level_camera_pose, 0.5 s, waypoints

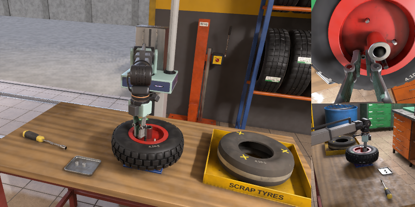R -37 460 794, 0 100 0, 82 0 -58, 9. Base. Camera 586, 2 39 92, 100 -5 0
R491615448500600500582500442009 B500500500

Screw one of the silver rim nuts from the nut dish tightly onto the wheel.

R491615448500600500513500401000
